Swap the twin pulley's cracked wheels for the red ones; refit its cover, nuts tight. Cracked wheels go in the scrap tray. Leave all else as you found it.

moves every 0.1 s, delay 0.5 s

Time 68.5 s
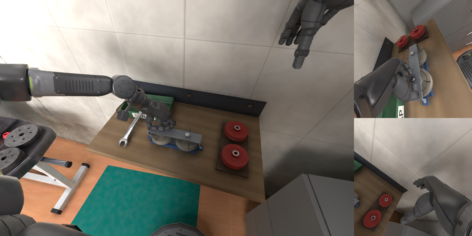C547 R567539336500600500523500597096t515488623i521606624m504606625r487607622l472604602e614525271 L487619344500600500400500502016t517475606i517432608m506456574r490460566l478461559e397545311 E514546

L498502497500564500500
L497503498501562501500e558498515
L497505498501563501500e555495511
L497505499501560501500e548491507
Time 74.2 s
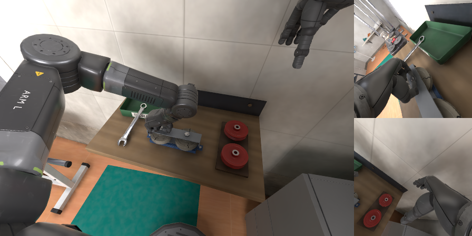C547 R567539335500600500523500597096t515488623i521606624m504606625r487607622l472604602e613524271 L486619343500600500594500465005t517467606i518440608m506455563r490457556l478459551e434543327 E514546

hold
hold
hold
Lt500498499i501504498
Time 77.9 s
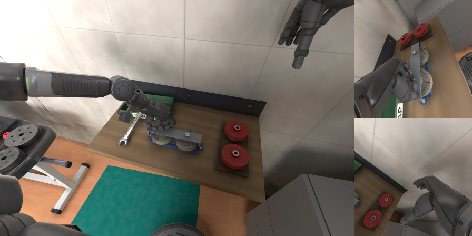C547 R567539336500600500523500597096t515488623i521606624m504606625r487607622l472604602e614525271 L487618344500600500400500493015t517474606i517432607m506457574r490460566l479461559e397544310 E514546

L499501497500563500500
L498502497500563500500e562496519
L497504498500563501500
L497504499501564501500e554494510
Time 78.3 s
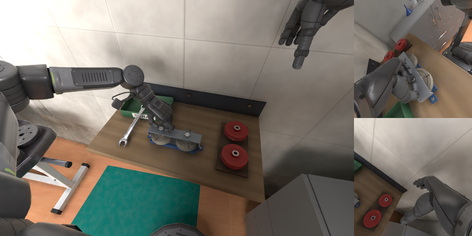C547 R567539336500600500523500597096t515488623i521606624m504606625r487607622l472604602e614525271 L488618344500600500415500552015t517474606i517432607m506457574r490460566l479461559e405550317 E514546

L497504499501558501500e546495507
L497503499501537501500e532495504
L497502500501515501500
hold
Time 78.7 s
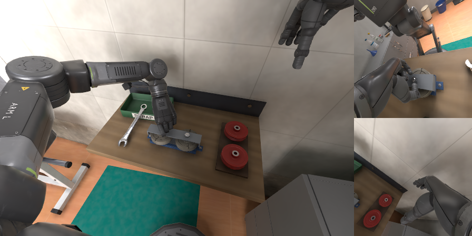C547 R567539336500600500523500597096t515488623i521606624m504606625r487607622l472604602e614525271 L488619343501600499482501598015t517474606i517432607m506457574r490460566l479461559e424552325 E514546

hold
hold
Lt500495500i500505500
hold
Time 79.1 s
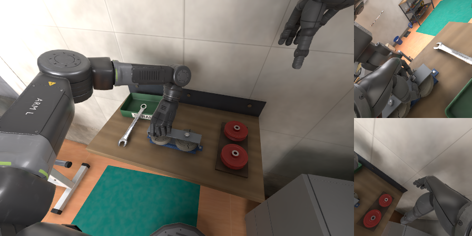C547 R567539336500600500523500597096t515488623i521606624m504606625r487607622l472604602e613524271 L488619343500600499553501585015t517474606i517432607m506457574r490460566l479461559e436551328 E514546

hold
Li500505500
Lt500499500
Lt500501500i501505500
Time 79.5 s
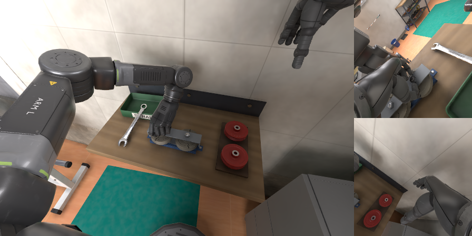C547 R567539336500600500523500597096t515488623i521606624m504606625r487607622l472604602e614524271 L487620343500600500555500584015t517474606i517432607m506457574r490460566l479461559e437550328 E514546

Lt500503500i500503500
Lt500499499i500502499
Lt501496498i501504497m500500498r500500498l500499498
Lt501493498i501505497m500500497r500500497l501500497
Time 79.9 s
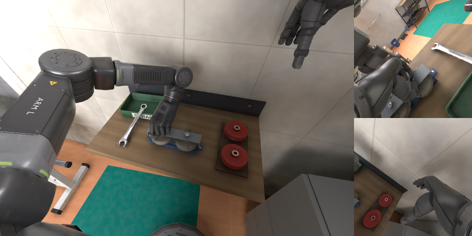C547 R567539336500600500523500597096t515488623i521606624m504606625r487607622l472604602e614524271 L487620343499600500555500584008t517469606i518437608m506457574r490460566l479461559e437550328 E514546

Lt501495498m500500497l501499497
Lt500495498i501507497m500500497r500500497l501499498
L499500500500485499500m500500497r500500497l500500498
L499501500500462499500m500500497l500500498e493503499
L499501501500443499500m500500497r500500497l500500498
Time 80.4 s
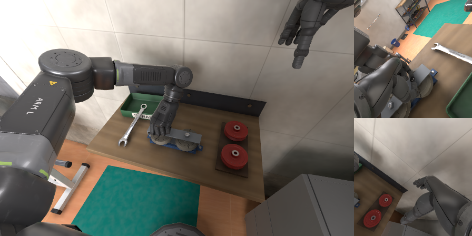C547 R567539336500600500523500597096t515488623i521606624m504606625r487607622l472604602e614524271 L487620343499600500555500584006t517469606i518440608m507457573r490460565l479461559e437550328 E514546

L499501501500436500500e471501494
L498501501500435500500m500500497r500499497l500499498
L498501501500436500500e458496486
L498501501500435500500
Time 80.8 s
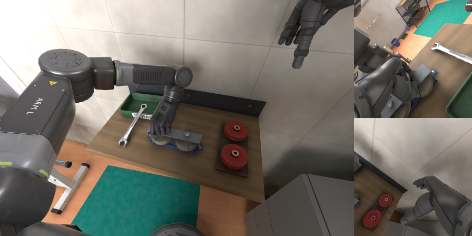C547 R567539336500600500523500597096t515488623i521606624m504606625r487607622l472604602e613524271 L487620343500600500550500587005t518468606i518440608m507457569r490460561l479460555e436551328 E514546

L497501500500435500500m500499498r499499499l500499499e456489479
L497501500500439499500
L497500500501445499500e473480483
L498500500501450499500m500499499r500499499l500500499
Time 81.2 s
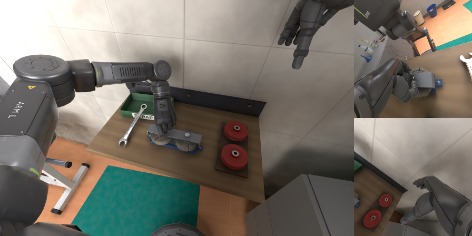C547 R567539336500600500523500597096t515488623i521606624m504606625r487607622l472604602e614525271 L488620344500600500472500596005t518468606i518440608m507457566r490459559l479460553e422552325 E514546

L498500499501459499500e496471493
L498501499500469499500
L498501500500475499500e514467503
L498500500500476500500e517464504
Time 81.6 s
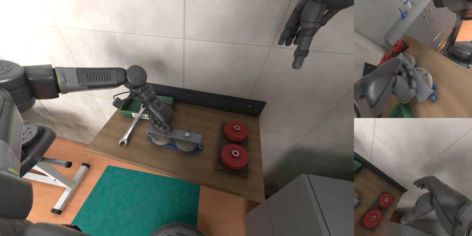C547 R567539336500600500523500597096t515488623i521606624m504606625r487607622l472604602e614525271 L487620344499600500409499541004t517467606i518440608m507456563r490458557l478458552e403550316 E514546

L497500499501476500500e515474504
L498501498500475500500e507494504
L498501498500473500500e502515505
L498501499500471500500e499527506
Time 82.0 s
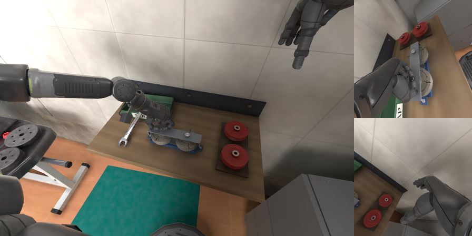C547 R567539336500600500523500597096t515488623i521606624m504606625r487607622l472604602e614525271 L487620344499600500401499485005t517467606i518440608m507455562r490457556l478458551e397543310 E514546

L498500500501469500500e503531509
L498500499501465500500e511531512
L498501499501455500500
L498501499500445500500
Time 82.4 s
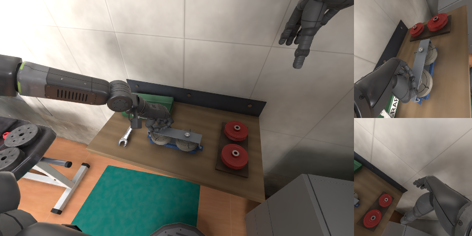C547 R567539336500600500523500597096t515488623i521606624m504606625r487607622l472604602e614525271 L487620344500600500411500454005t517467606i518440608m507455562r490457556l478458551e397535309 E514546

L498500499500439501500
L498500498500436501500e571501539
L498500498501435501500e575501535
L499501498501435502500e575500529
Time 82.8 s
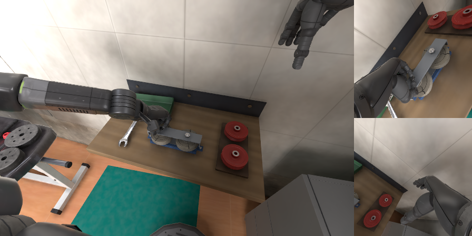C547 R567539336500600500523500597096t515488623i521606624m504606625r487607622l472604602e614525271 L487620344500600499438500422005t517467606i518440608m507455562r490457556l478458551e394547309 E514546

L499501498500435502500e575486523
Re511508490 L499500498500441501500e570470515
Re511507490 L499500498500455501500e555473508
L499499499500470501500
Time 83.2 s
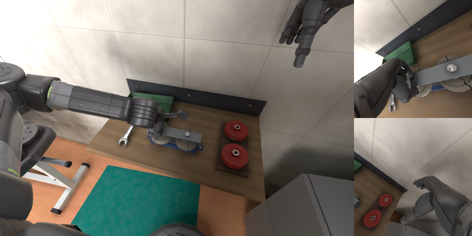C547 R567538336500600500523500597096t515488623i521606624m504606625r487607622l472604602e614524271 L487619344501600499510499401005t517467606i518440608m507455562r490457556l478458551e408552319 E514546

Re512508490 L498501499499479501500e531492503
Re512509490 L498500499499481500500e529489502
L499500499500481500500e527490501
L500501498499482500500e534482499
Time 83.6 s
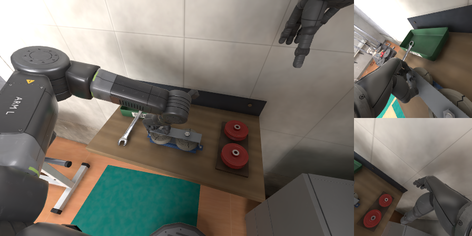C547 R567538336500600500523500597096t515488623i521606624m504606625r487607622l472604602e613524271 L486619343501600500582499442005t517467605i518440607m507455562r490457556l478458551e429546326 E514546

L499501499499485500500e540465494
L498500499500491500500
L498500499
hold
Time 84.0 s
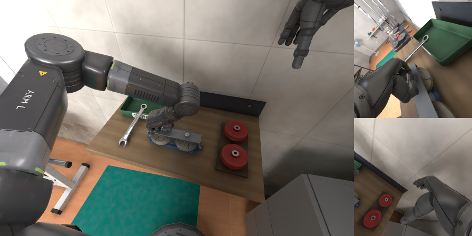C547 R567539336500600500523500597096t515488623i521606624m504606625r487607622l472604602e613525271 L487620343500600500597500474005t517467606i518440608m507455562r490457556l478458551e437542327 E514546

hold
hold
hold
L498500500500501500500t500498499i501504498
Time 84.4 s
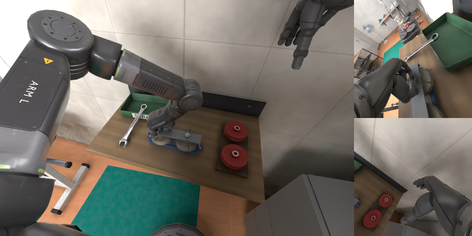C547 R567539336500600500523500597096t515488623i521606624m504606625r487607622l472604602e614525271 L487620343500600500600500494005t517467606i518440608m507455562r490457556l478458551e445532326 E514546

Lt500499500i500501500
L498500500500501500500t500501500i500499500
L498500500501502500500t500502500i500498500
L498499499501507500500t500503500i500498499
L498498499500515500500t500503501i500498500
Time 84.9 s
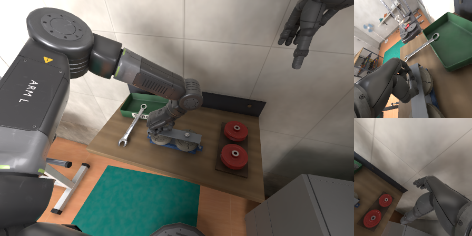C547 R567539336500600500523500597096t515488623i521606624m504606625r487607622l472604602e613525271 L487620343500600500600500495005t518467606i518440608m507455562r490457556l478458551e444532326 E514546

L497498500500532500500t499506501i499494500m500501504r500502502l500501501e506487496
L497499501500550500500t499504500m500501506r500502506l501502505e492492497
L497499501500561500500r500500505l500501504e474503499
L497500501500562499500m500500506r500500503l501501503
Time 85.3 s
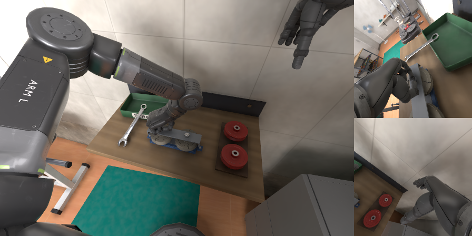C547 R567539336500600500523500597096t515488623i521606624m504606625r487607622l472604602e613525271 L487619343500600500600500493007t518469606i518438608m507455562r490457556l478458551e444532326 E514546

L497500502500562499500m500500506r500500502l501502503e459508494
L498501502500562499500r500500502l501502503e455512490
L499501502500562500500r500500502e449517486
L499501502501562499500r500500502l500500502
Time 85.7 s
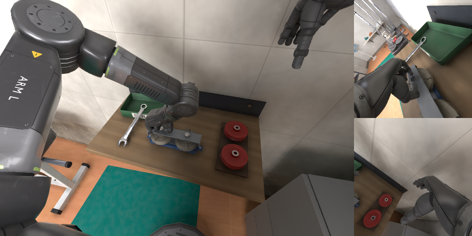C547 R567539336500600500523500597096t515488623i521606624m504606625r487607622l472604602e613525271 L486618343499600500589500454015t517474607i517433608m507456566r490459558l478460552e440528324 E514546

L499501501501560499500r500500502e466501481
L499500501500558499500r500500502
L499500502500546499500m500501501l500499501
L499500502500532499500r500501501e509483500
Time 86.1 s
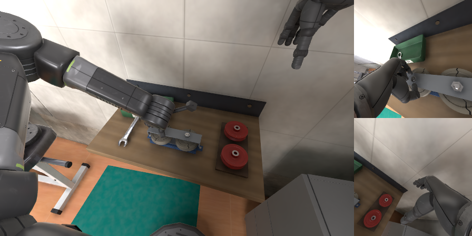C547 R567539336500600500523500597096t515488623i521606624m504606625r487607622l472604602e614525271 L486618343500600499525499403016t517474607i517432608m507456573r490459562l479462557e419533321 E514546

L499501502500522499500
L498500501500519500500
L497500501500518500500
L496499503500518500500e521481506
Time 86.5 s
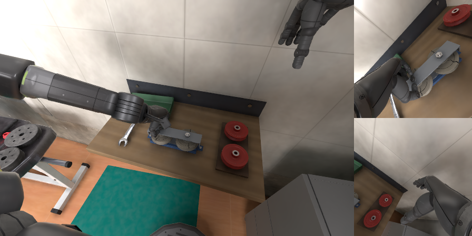C547 R567539336500600500523500597096t515488623i521606624m504606625r487607622l472604602e614525271 L487618343499600500446499416016t517474607i517432608m507456574r490459565l478462559e400535311 E514546

L498500503500518500500e512498507
L499500501500521500500
L499501500499523500500e492534507
L498501500500524500500
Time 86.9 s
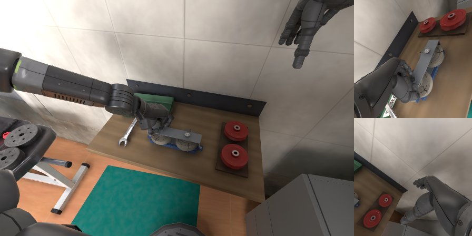C547 R567539336500600500523500597096t515488623i521606624m504606625r487607622l472604602e614525271 L487618344500600500419500441015t517474607i517432608m507457575r490460566l478461560e400529309 E514546

L498501500500524499500
L500500500500524499500
L500500500500531500500
L500501500500541500500
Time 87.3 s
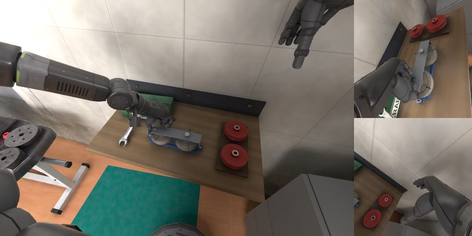C547 R567539336500600500523500597096t515488623i521606624m504606625r487607622l472604602e614525271 L487618344499600500407500463015t517474607i517432608m507457575r490460566l478461560e400530310 E514546

L500501500500551500500e537516526
L500501499500558500500e548509529
L500501498500562500500
L499500498500563500500e561502527
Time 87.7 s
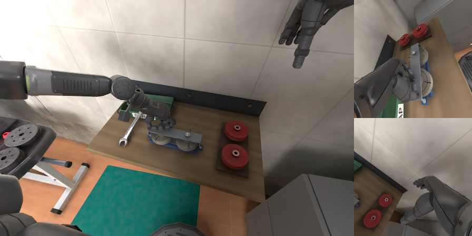C547 R567538336500600500523500597096t515488623i521606624m504606625r487607622l472604602e614525271 L487618344500600500400500495015t517474607i517432608m507457575r490460566l478461560e397543310 E514546

L499502498500563500500
L498502498500563500500e561498518
L497504498500563501500
L497505498501563501500e552494509
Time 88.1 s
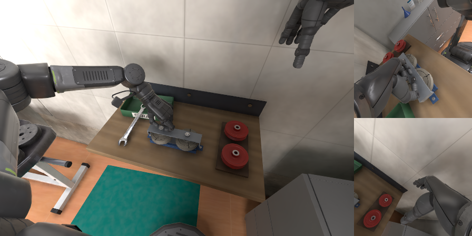C547 R567538336500600500523500597096t515488623i521606624m504606625r487607622l472604602e614525271 L488618344500600500416500555015t517474607i517432608m507457575r490460566l478461560e406550317 E514546

L497504499501554501500e543494506
L497502500501533501500e529494503
L497501500
hold
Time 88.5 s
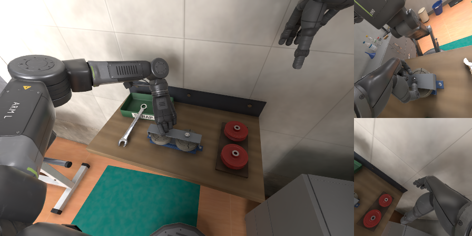C547 R567539336500600500523500597096t515488623i521606624m504606625r487607622l472604602e614525271 L488618343501600499487501599015t517474607i517432608m507457575r490460566l478461560e425552326 E514546

L498502500500500500500
hold
hold
hold
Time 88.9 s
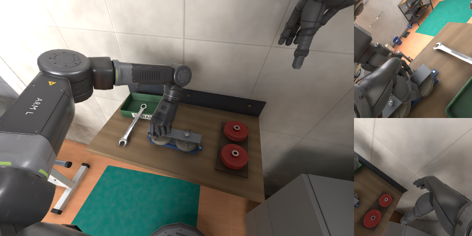C547 R567539336500600500523500597096t515488623i521606624m504606625r487607622l472604602e613525271 L488619343500600499553501585015t517474607i517432608m507457575r490460566l478461560e436550328 E514546

hold
Lt501495500i501505500
hold
Li501506500
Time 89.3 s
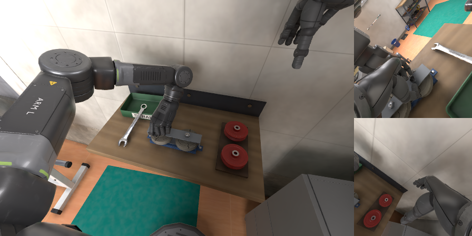C547 R567539336500600500523500597096t515488623i521606624m504606625r487607622l472604602e614525271 L488619343500600499555501584015t517474607i517432608m507457575r490460566l478461560e437550328 E514546

Lt500498500i500506500
Li500506500
Lt500498500i501506500
Lt500500499i500502499
